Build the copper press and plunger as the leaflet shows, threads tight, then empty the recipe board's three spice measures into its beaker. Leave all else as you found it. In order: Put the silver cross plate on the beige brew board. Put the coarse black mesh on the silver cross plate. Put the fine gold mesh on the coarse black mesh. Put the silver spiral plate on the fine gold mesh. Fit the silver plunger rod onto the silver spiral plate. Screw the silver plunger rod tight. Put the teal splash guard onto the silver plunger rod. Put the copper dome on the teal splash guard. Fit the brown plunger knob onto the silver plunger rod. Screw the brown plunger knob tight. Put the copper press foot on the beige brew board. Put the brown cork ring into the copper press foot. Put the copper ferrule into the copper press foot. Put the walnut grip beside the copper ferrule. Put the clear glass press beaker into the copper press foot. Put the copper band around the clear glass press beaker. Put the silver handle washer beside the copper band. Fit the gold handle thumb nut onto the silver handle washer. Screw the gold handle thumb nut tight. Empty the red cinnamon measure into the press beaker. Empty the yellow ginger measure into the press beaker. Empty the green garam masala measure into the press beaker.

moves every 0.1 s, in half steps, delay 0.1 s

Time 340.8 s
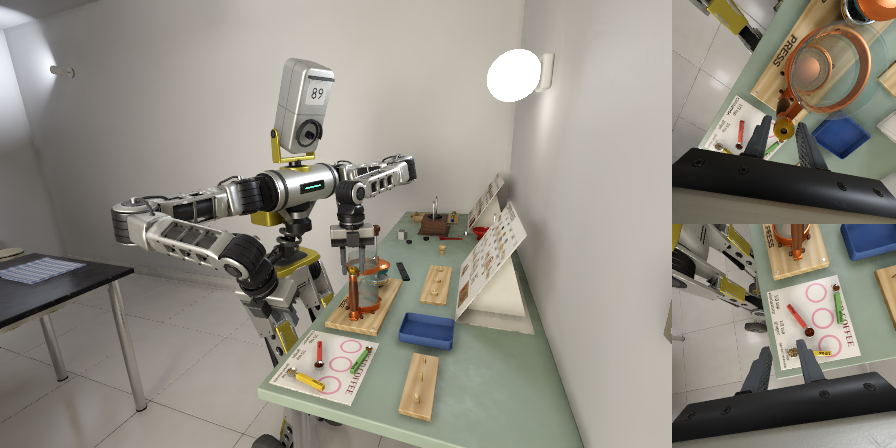C515 R471595410520586547592500462035e397538418 L510590458500600500597500526035e554528515

L500500500499408498500
L500500500500454500500
L500500500501488502465
hold
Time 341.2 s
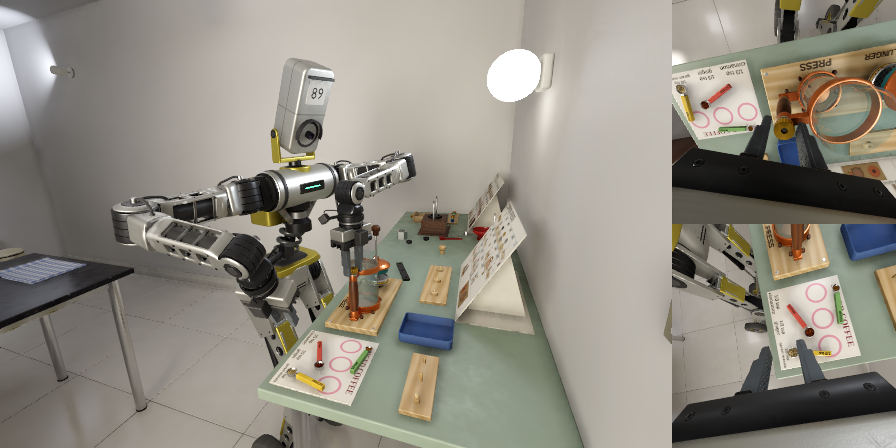C515 R471595410520586547592500462035e397538418 L510590458501600500570500571033e554526515

hold
hold
L500500500500526500500
L500500500500572500500
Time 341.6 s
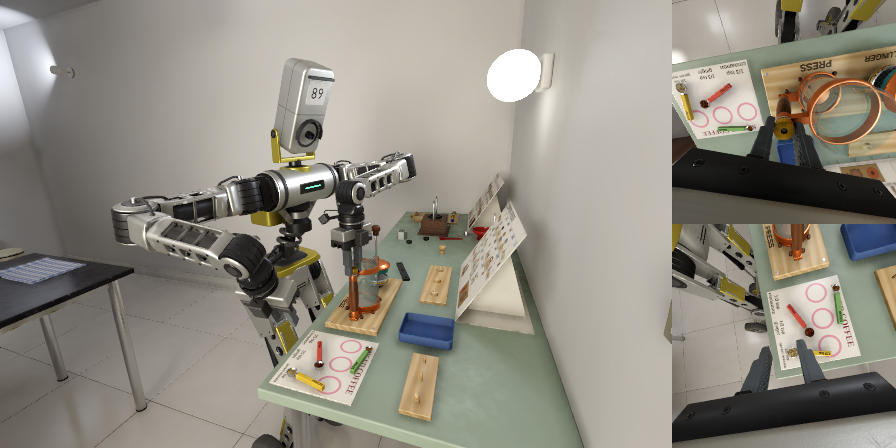C515 R471595410520586547592500462035e397538418 L510590458500600500575500566026e554527515

L500500500500606500500
L500500500500618500500
L500500500500620500500
L500500500500618500500
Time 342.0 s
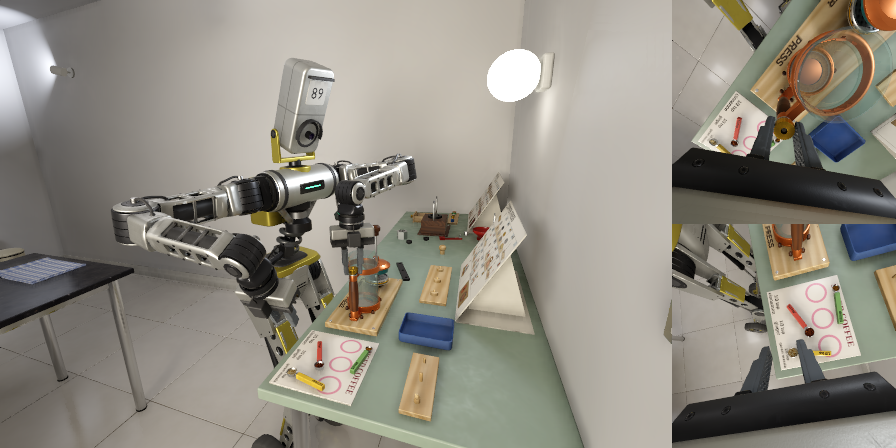C515 R471595410520586547592500462035e397538418 L510590458500600500599500489026e554529515

L500500500500618500500
L500500500500620500500
L500498500500620500500
L500498500500618500500
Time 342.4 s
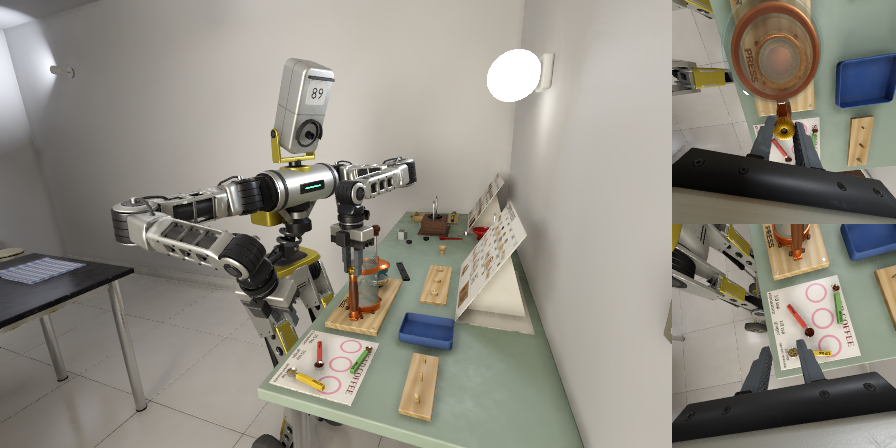C515 R471595410520586547592500462035e397538418 L510590458500600500555500417026e554531515

L500498500500618500500
L500498500502618499500
L500498500502620499500
L500498500500620500500
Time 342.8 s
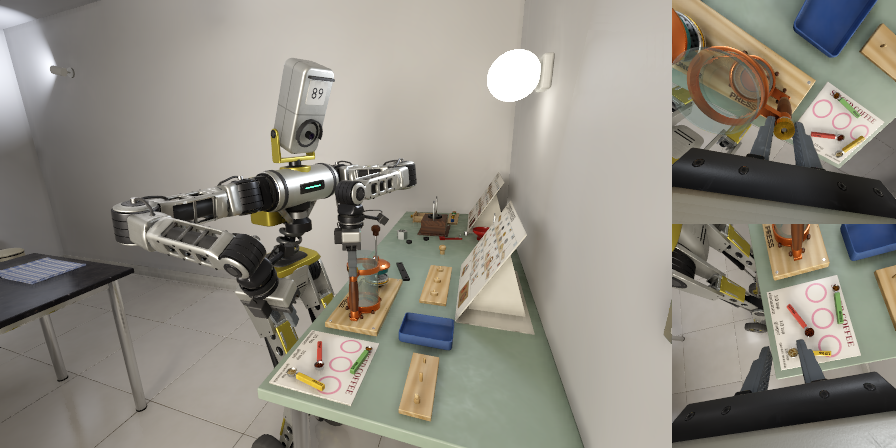C515 R471595410520586547592500462035e397538418 L510590458500600500472500404026e554532515

L500498500500620500500
L500500500500620500500
L498500501502620499500
L499500503502620499500
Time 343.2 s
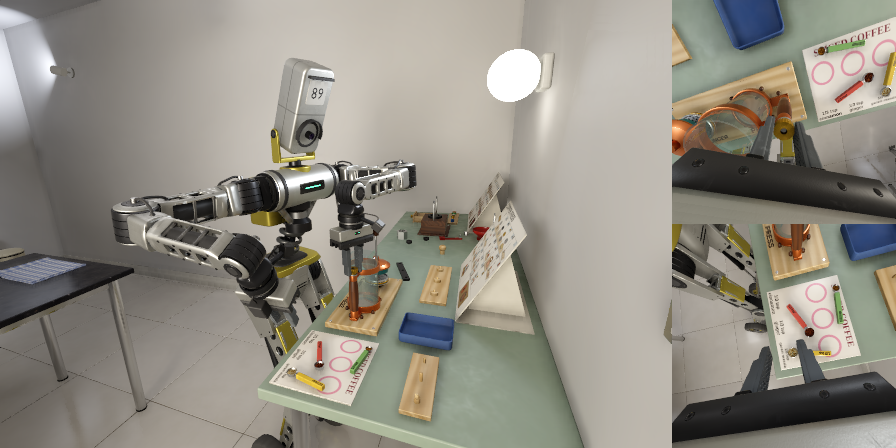C515 R471595410520586547592500462035e397538418 L510589458500600500408500460026e554533515

L500500500501620502500
L500500500501620502500
L500500500500594500500
L500500500499548498500
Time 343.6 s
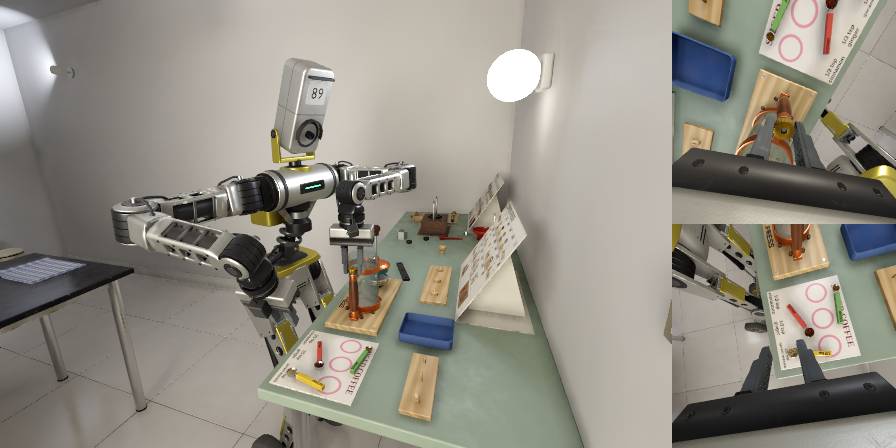C515 R471595410520586547592500462035e397538418 L510589458500600501407500538026e555534515

hold
hold
L500500500500502500510
L500500500500502500509
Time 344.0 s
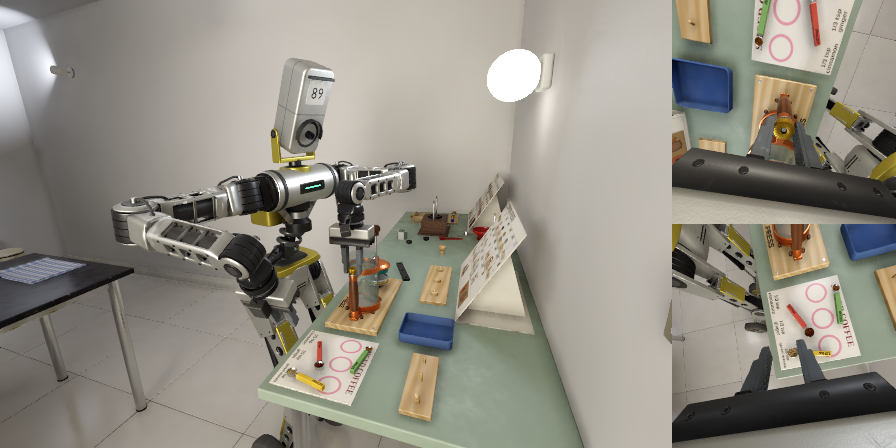C515 R471595410520586547592500462035e397538418 L510589458500600500410500543036e555534515

hold
hold
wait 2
L500498500500496500500
L500488500500474500500
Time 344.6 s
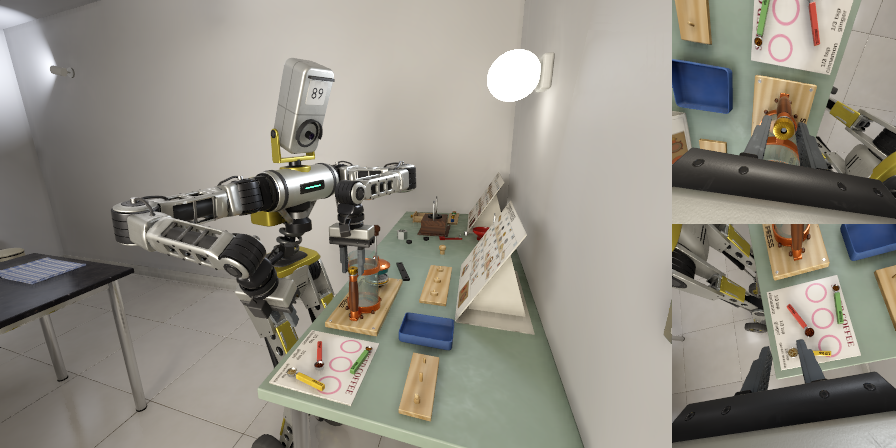C515 R471595410520586547592500462035e397538418 L510589458500600500410500543035e555534515

L500476500500450500500
L500468500500436500500
L500464500500430500500
L500464500500426500500
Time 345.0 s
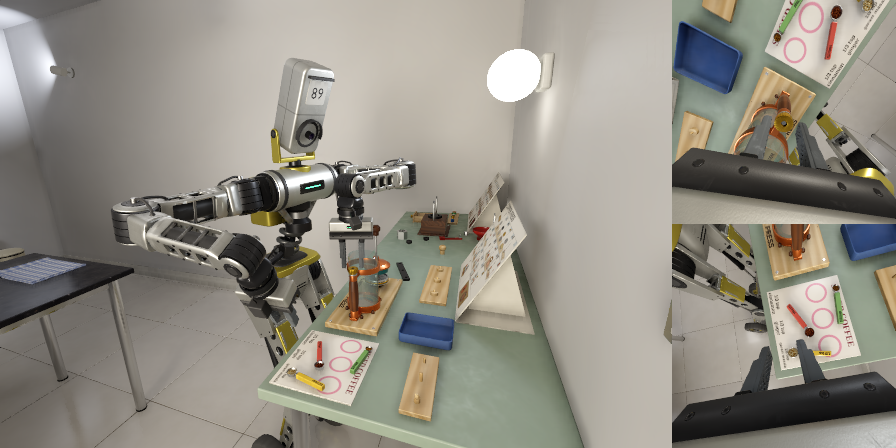C515 R471595410520586547592500462035e397538418 L510583458500600500400500501035e554531515

L500466500500430500500
L500478500500454500500
hold
L500500500
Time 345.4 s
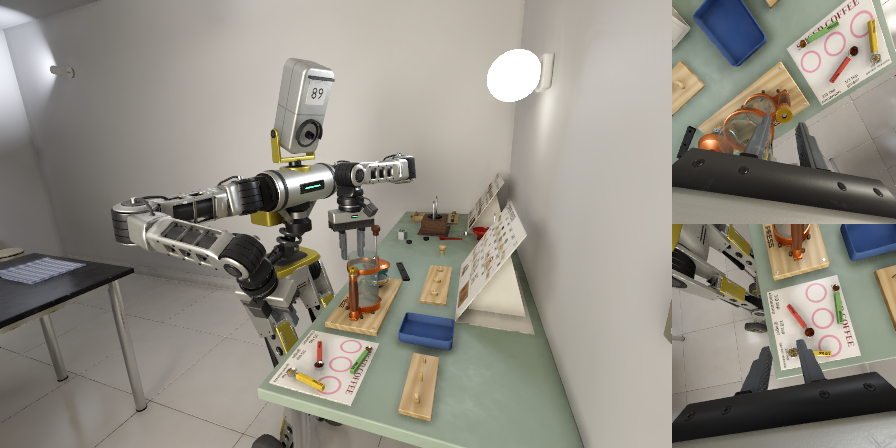C515 R471595410520586547592500462035e397538418 L510578458500600500406500467035e554528515

hold
R503502503498498501500 L501496504
R516514518485488506500 L517480521
R529528536469474510500 L535460544
R545540553456462513500 L551444564
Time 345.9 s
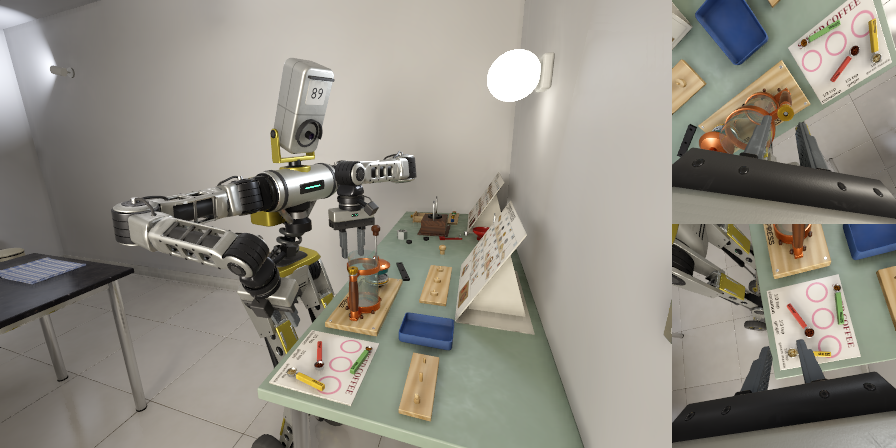C515 R473597412515590541595499467035e400538416 L513575461500600501405501467035e558526519

R554546560449456512500e571484468 L561436577
R553548559449458507500e584484467 L566438586
R547546548456464502500e581490472 L570448591e549474597
R529542529472478500500e558500484 L573462594e542464612
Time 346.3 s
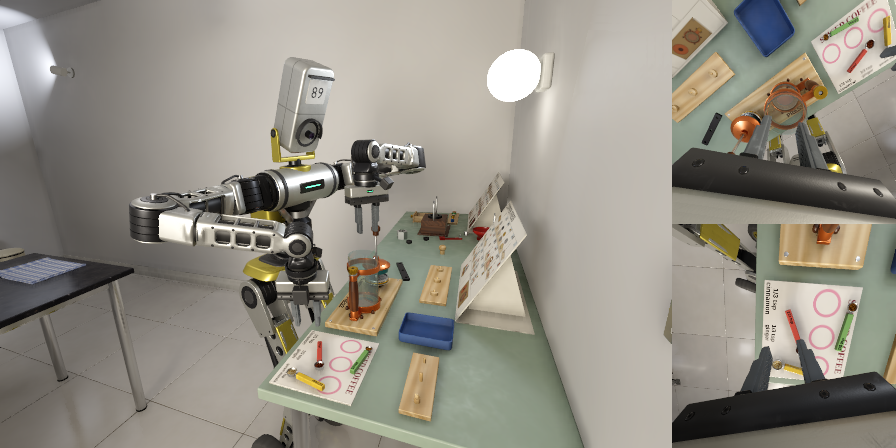C515 R484607425500600509600500498035e417535410 L526563478500600500405500467035e569520538

R511534513 L575474597e538478618
R501526502497498499500 L576492599e534506620
R499516498 L576510599e528526620
R502508499 L574532595e518538617
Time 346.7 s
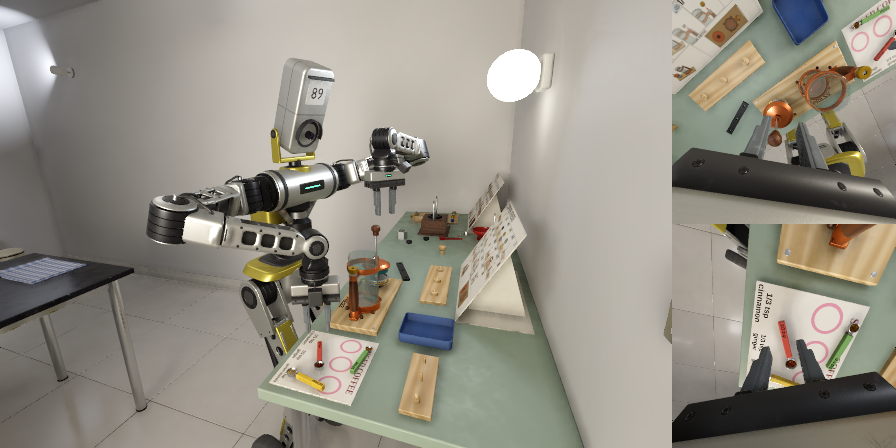C515 R487614427500600500600500505035e421536409 L541559498500600500405500467035e576520564

L570552591e507542616
L564570580
L556582572
L550592566
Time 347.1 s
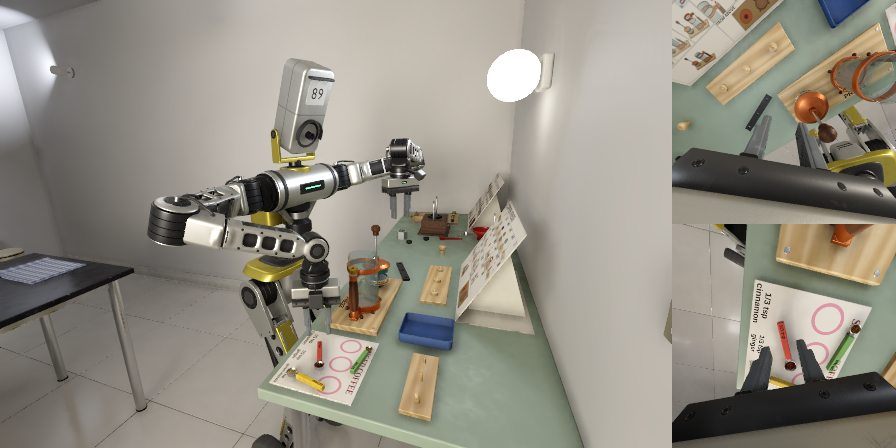C515 R487614427500600500600500505035e421536409 L556571517500600500405500467035e576530587

L546596561
L540584553
L534568542
L523548530
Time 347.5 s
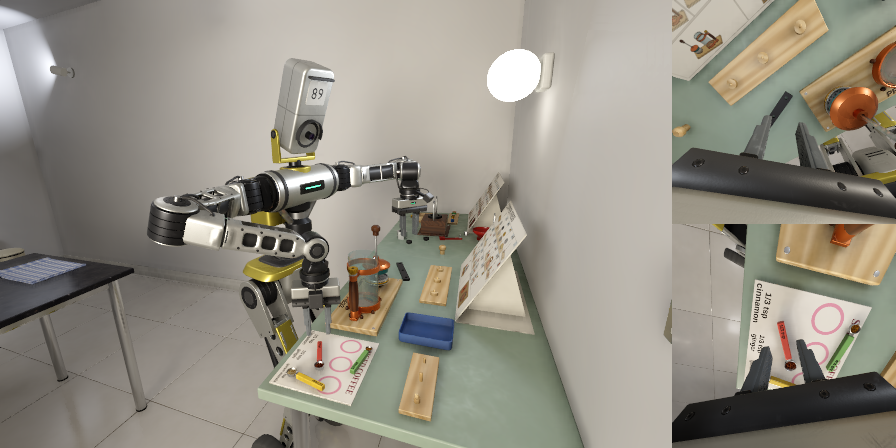C515 R487614427500600500600500505035e421536409 L565590529500600500405500468035e571538602

L514532518
L507516508
hold
hold
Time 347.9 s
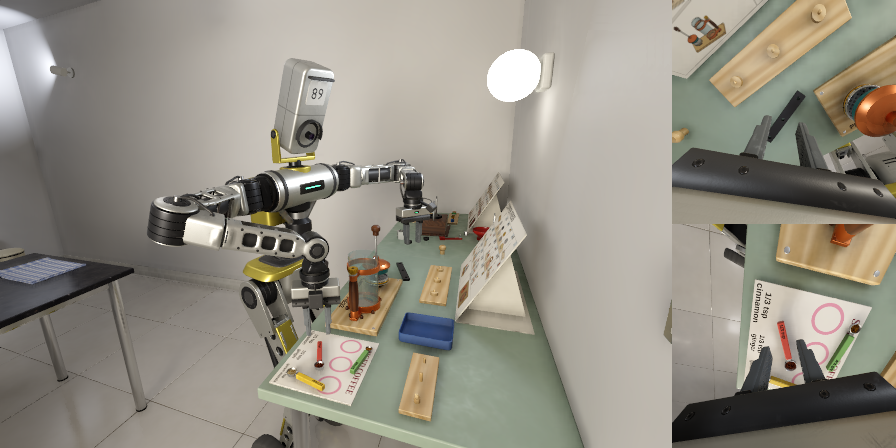C515 R487614427500600500600500505035e421536409 L568596533500600500405500468035e570540605

hold
R498518501500500500497
R498538501
R498546501502500499497
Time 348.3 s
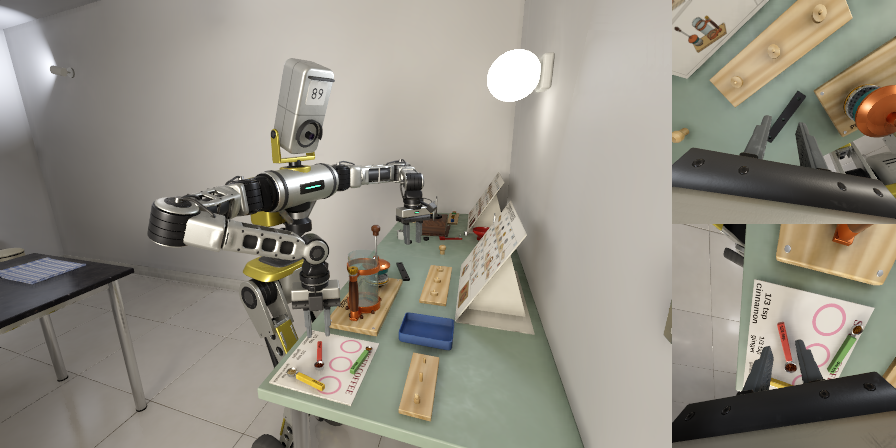C515 R487618427500600500600500505032e422538408 L568595533500600500405500467035e570540605

R500542500
R500536500500500500497
R500528500
R500516500500500500496
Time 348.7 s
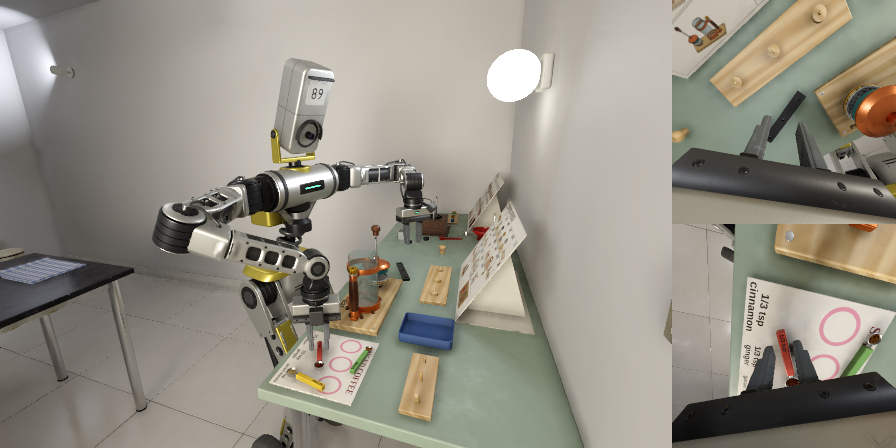C515 R487626427500600500600500505026e424540408 L568595533500600500405500467035e570540605

hold
hold
R500500500500500500497
hold
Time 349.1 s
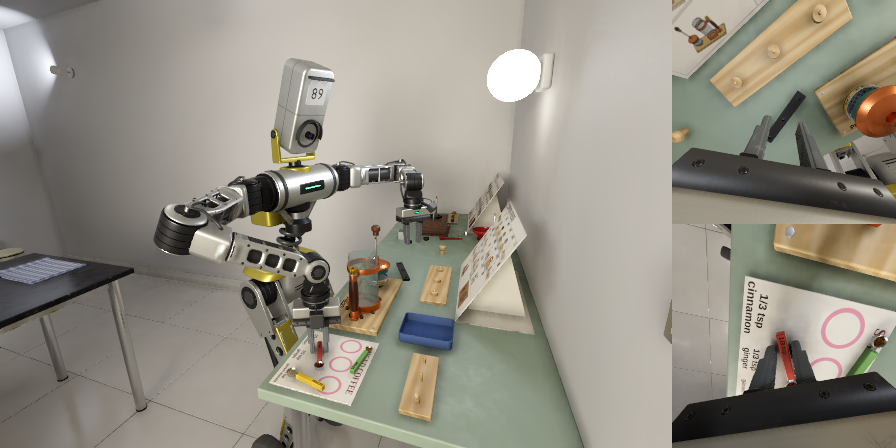C515 R487627427500600500600500505019e424541408 L568595533500600500405500467035e570540605

R500500500500500500497
hold
R500500500500500500497
hold
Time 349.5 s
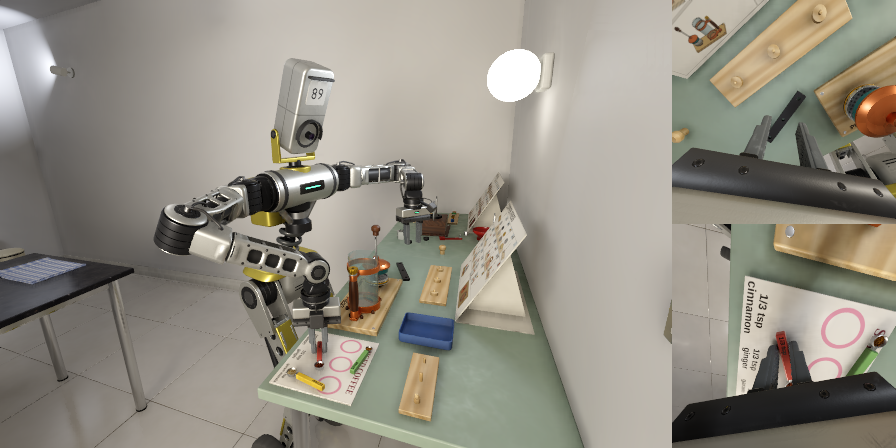C515 R487627427500600500600500505013e424541408 L568595533500600500405500467035e570540605

R500500500500500500497
hold
R500500500500500500497
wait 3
R500476500
R500452500
R501430502
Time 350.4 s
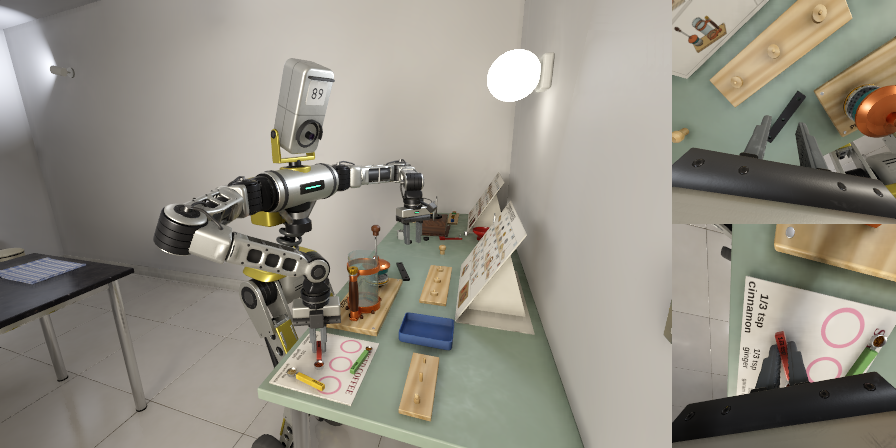C515 R487623427500600500600500505011e423539408 L568595533500600501405500467035e570540605

R505418507500504500500e484472504
R513412516500512500500e498466501
R519412527500518500500
R527414537501524502500
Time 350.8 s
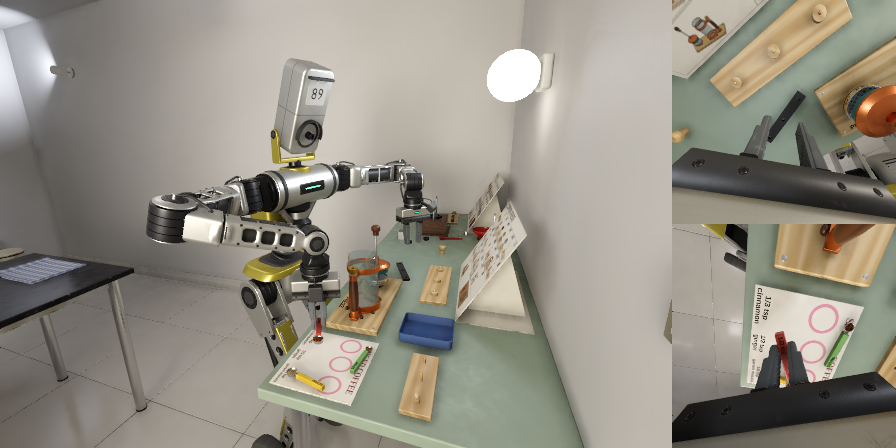C515 R488606430501600500600499499011e422533409 L568595533500600501405500467035e570539605

R532416543501528502500
R536418548500530500500 L500500500
R538422552500532500500
R542430559500534500500e567450506
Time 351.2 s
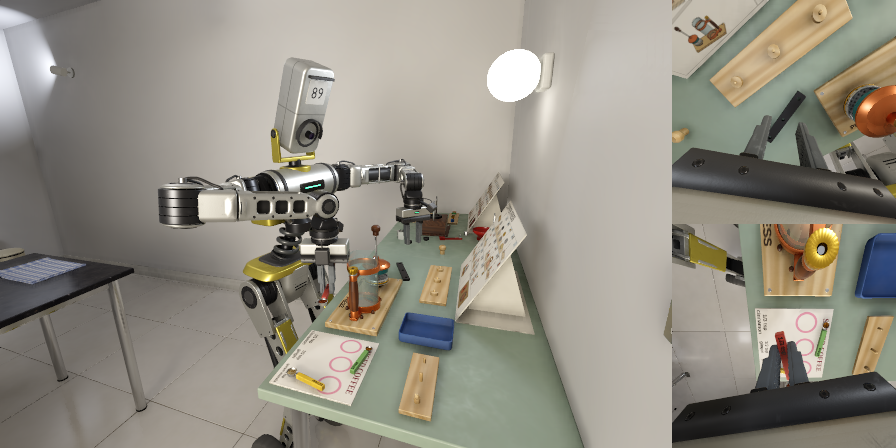C515 R495588439500600500598500478011e432525408 L568595533500600501405500467035e570539605

R549442564500534500500e578446512
R555458573500534500500
R559474578502534499500
R560488582502532499500
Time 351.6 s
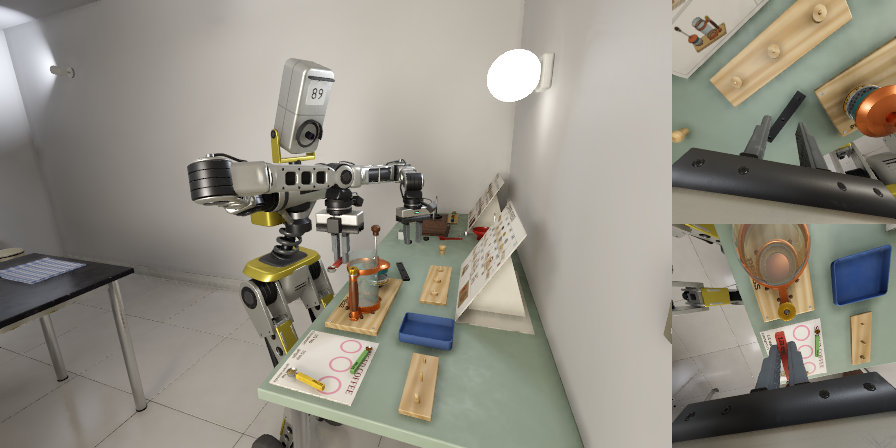C515 R506576454500600500589500455011e451515412 L568595533500600501405500467035e570540605

R560496582500530500500
R561500583500530500500e596476546
R561502583502532499500e590478553
R559502580502530499500e583482558
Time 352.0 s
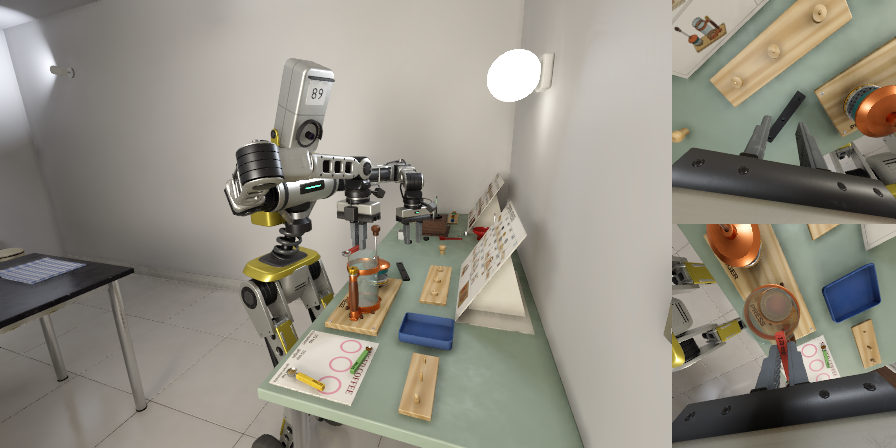C515 R519576472500600500576500435011e472510422 L568596533500600501405500467035e570540605

R555502575501528497500
R542508557499522498500
R524516534500512500500
R511518513502506499500
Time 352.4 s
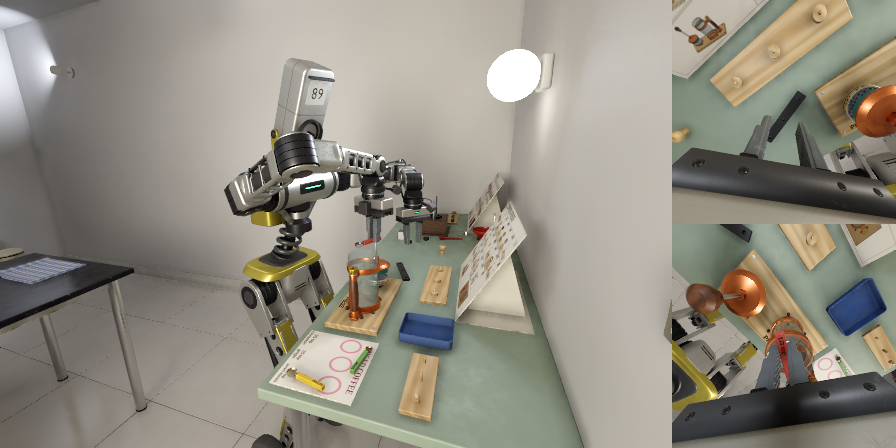C515 R529577486500600500563500422011e484509432 L568595533500600501405500467035e570540605

R503514503
hold
hold
hold
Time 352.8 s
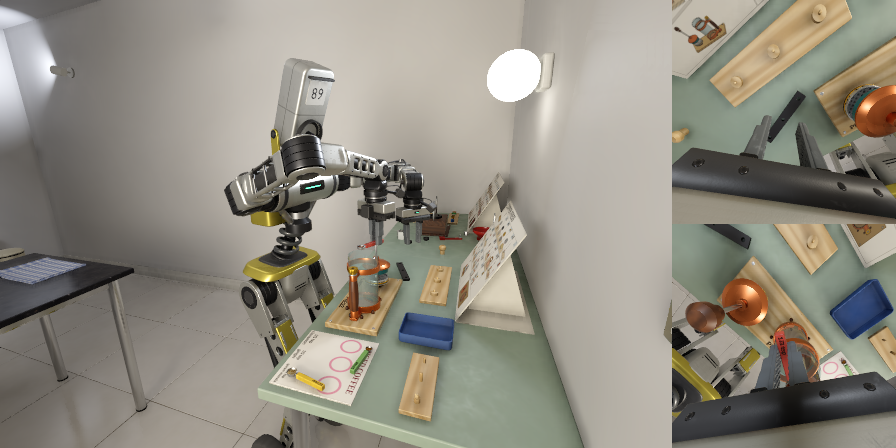C515 R530579487500600501562500421011e485510432 L568595533500600500405500467035e570540605

R500500500
hold
R500496500514500497500
R502488499535500495500
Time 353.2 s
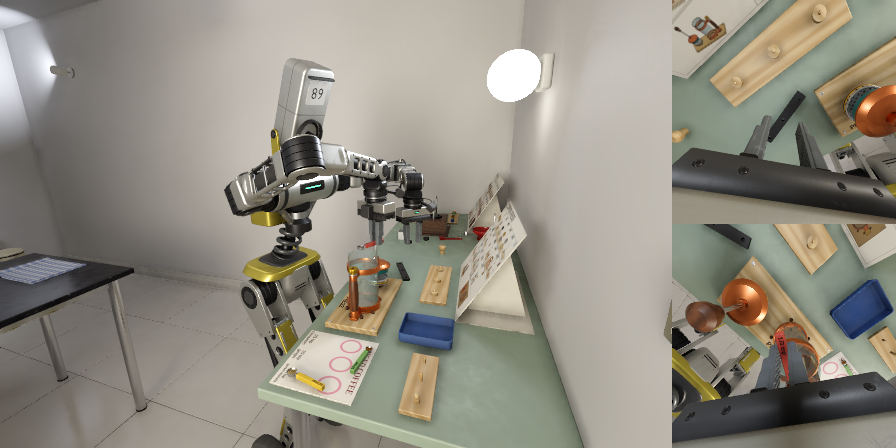C515 R530579487501600502562501422011e484511430 L568595533500600500405500467035e570540605

R500478496560498494500
R500470494580498490500
R498468490590500488500
R499470486588500489500
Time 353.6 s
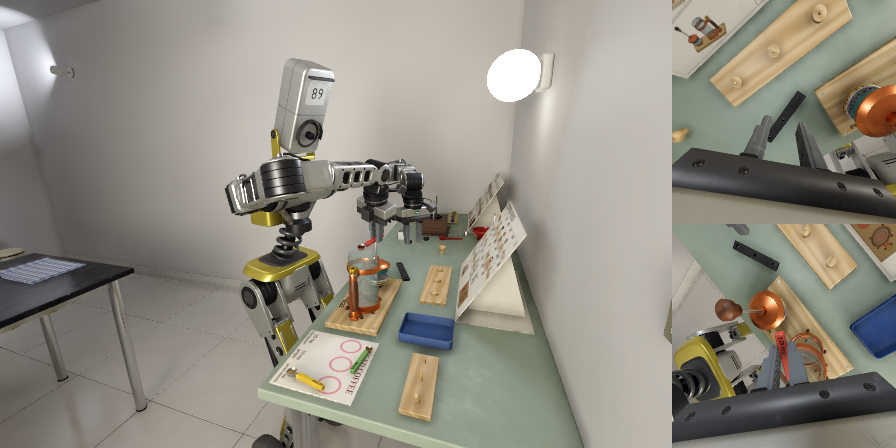C515 R530574486506588547564533430011e467529414 L568595533500600500405500467035e570540605

R500476483580500490500
R500480483572500491500
R498484484565500491500
R497488482564500492500
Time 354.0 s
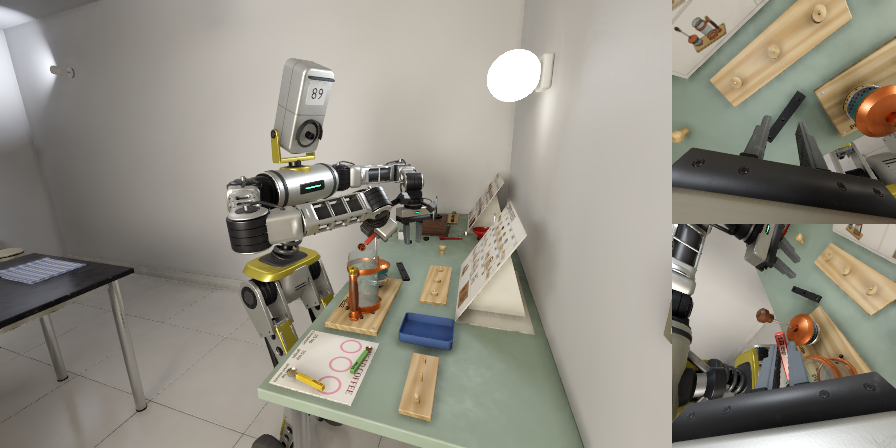C515 R530569482511548587567561458011e455550410 L568595533500600500405500467035e570540605

R496490480562500493500
R496492478561500491500e482566516
R498494479561500491500
R498498479560500494500
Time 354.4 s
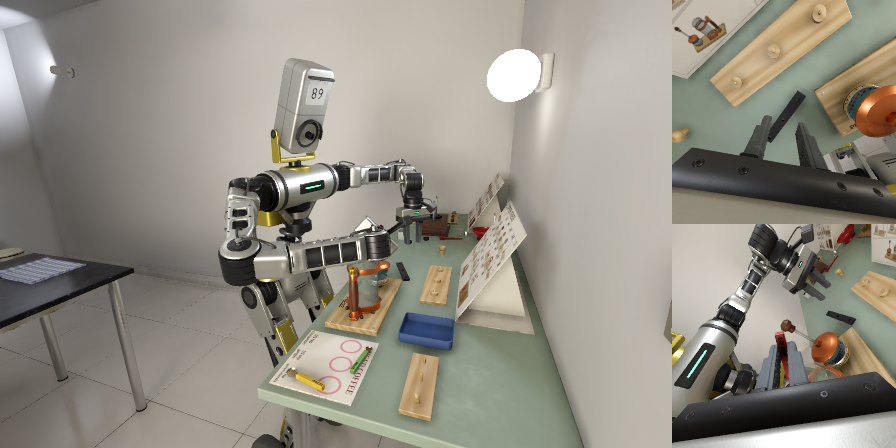C515 R529567478513503599571570488011e450565413 L568595533500600500405500467035e570539605

R498500479560500494500
R496502480557500492500
R497504482553500492500
R498506484549500494500
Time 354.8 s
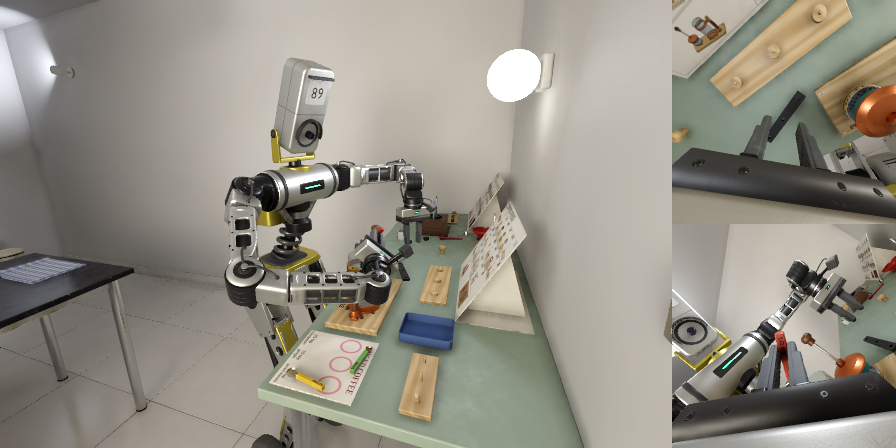C515 R528567473512461591574565518011e451579421 L568595533500600501405500467035e570539605

R499504487539500495500
R499504492526500496500
R499502496514500497500
R499502498508498499500
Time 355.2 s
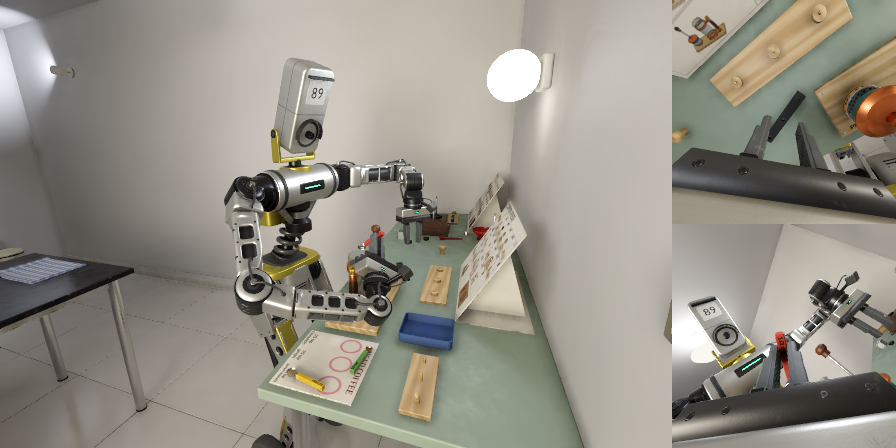C515 R528568471510439578576555533011e452586426 L568595533500600500405500467035e570539605

hold
hold
R500498504490500502500
R502494510472500505500
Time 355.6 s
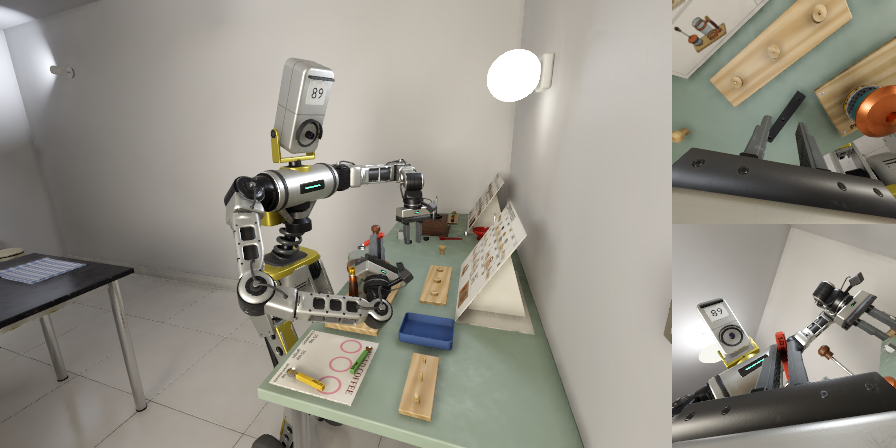C515 R528568471510437577576555535011e452585426 L568595533500600500405500467035e570539605

R504492520446500506500
R503494529424500509500e488410438
R503498535406500511500e492388436
R504504537396500515500e503378447
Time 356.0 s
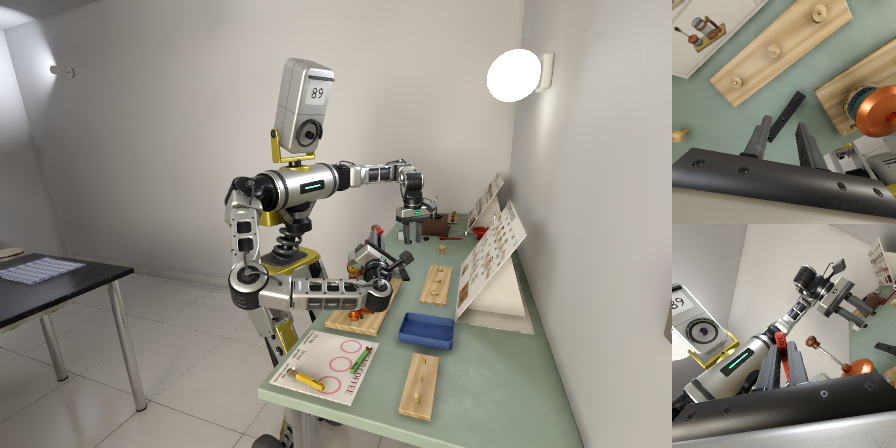C515 R528567476512477597573568507011e451568415 L568596533500600501405500467035e570540605

R506510536394502514500e522372463
R505518535393502512500e542366481
R505524530393500512500e565360500
R503530525392500515500
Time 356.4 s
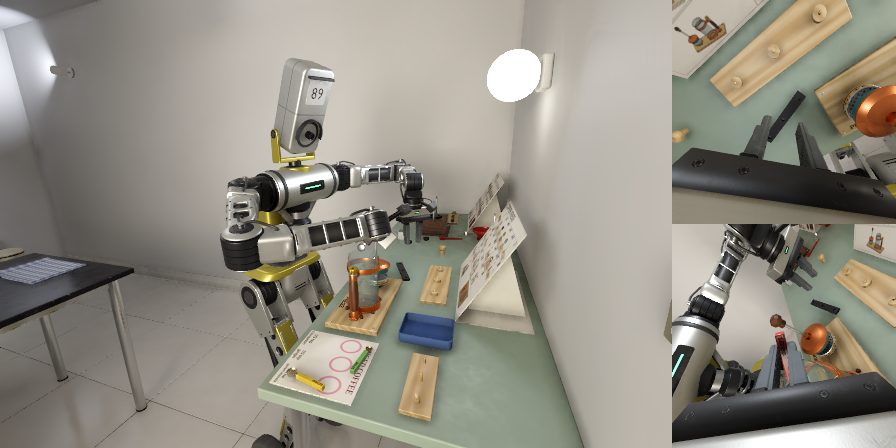C515 R529570484511553584567559454011e459540410 L568595533500600501405500467035e570539605

R502534516394502514500
R504534509397502513500
R503530503414502510500
R502522499435500509500
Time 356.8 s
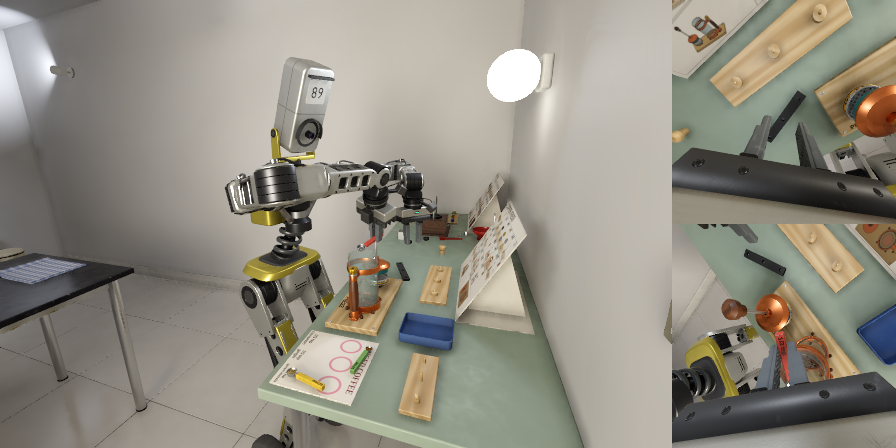C515 R530577487503597524563517424011e480515425 L568595533500600501405500467035e570539605

R499514498461500505500
hold
hold
R498498494500498500500
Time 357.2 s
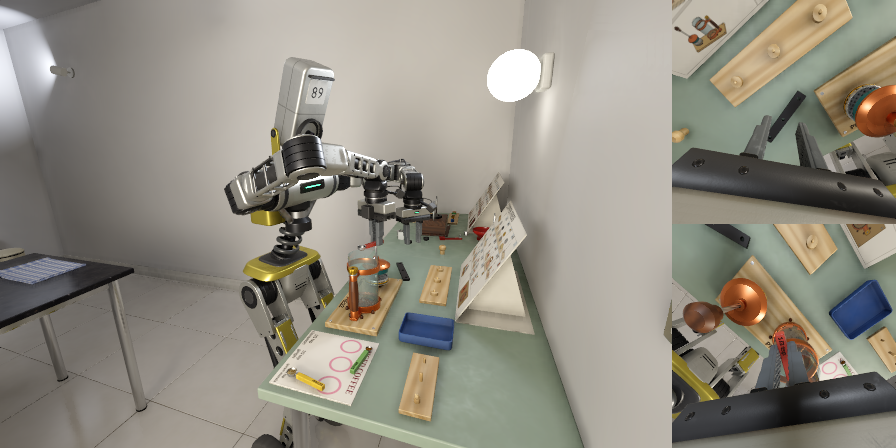C515 R530580487500600500562500422011e485510432 L568595533500600501405500467035e570539605

R482488477500492500500e471490481
R465478454500484500500
R449472432500476500500
R439470417500472500500
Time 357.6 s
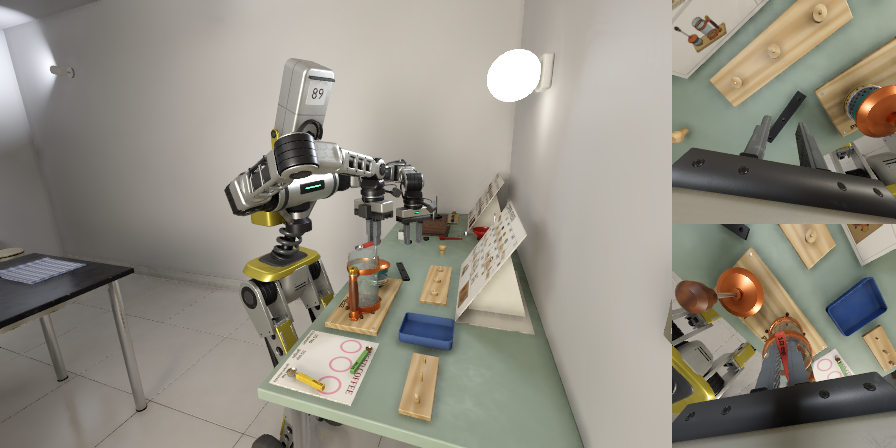C515 R525577480500600500568499427011e475509425 L568595533500600500405500467035e570540605

R434476410500472500500
R432486409501470502500
R432498409501468502500e391524457
R432512411501468502500
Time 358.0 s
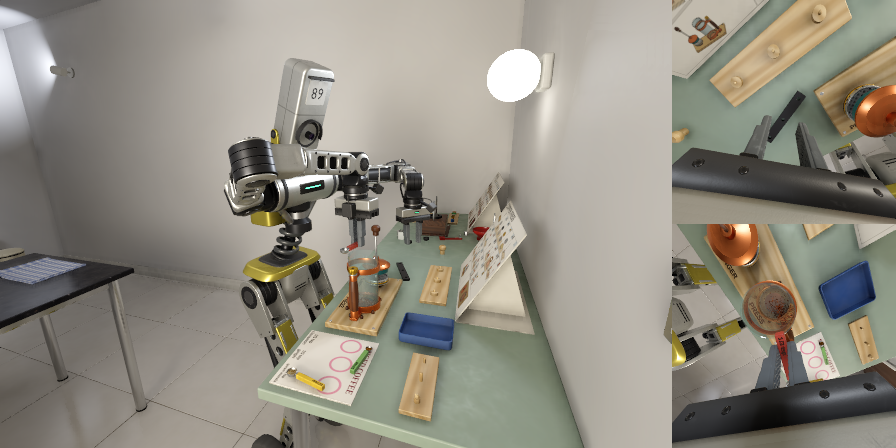C515 R511572461501600500583499444011e452513413 L568595533500600500405500467035e570540605

R437536417500468500500
R445560425498466501500
R453580435498466501500
R462592446499468503500
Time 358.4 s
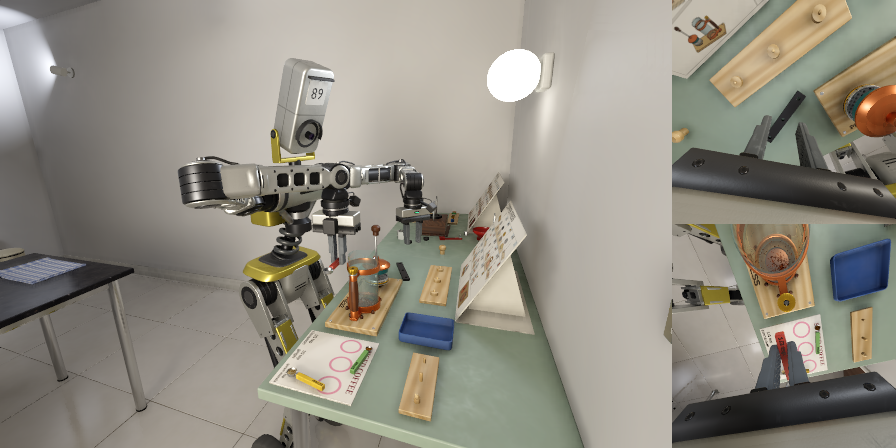C515 R498581443501600500594499466011e433524408 L568595533500600500405500467035e570540605

R467600455501470502500e458542497
R470602458500470500500
R472604462499470498500
R473602463498472501500
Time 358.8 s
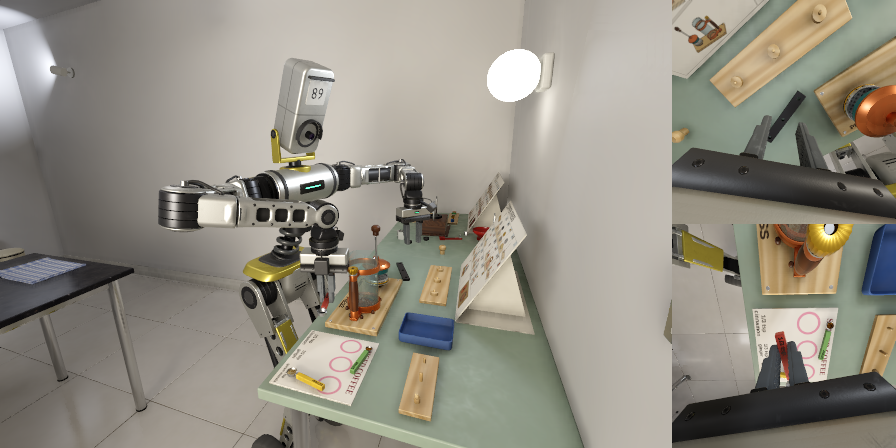C515 R491603434500600501599500488011e425533408 L568595533500600500405500467035e570540605

R477592470498478501500
R483578479500484500500
R491558488499490498500
R498540494
